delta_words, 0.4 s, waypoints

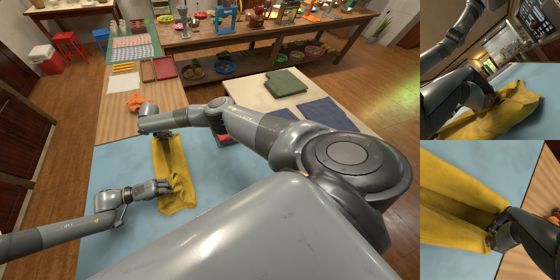R -226 652 457, 60 77 20, -80 60 5, 0, tips 16 44 121, 24 57 125, 6 57 124, -13 51 121. L -186 639 150, 61 77 20, -72 64 -28, 0, tips 17 -50 119, 24 -55 124, 6 -54 124, -13 -50 121. Base. Camera 689, 0 83 55, 100 0 0

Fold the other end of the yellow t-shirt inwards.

R left 1 down 1 near 1 tipaway 0t504524488i498482491m500491496r500501500 L left 1 down 5 tipaway 0t504482490i499518492m500509496r500500500 B500500500
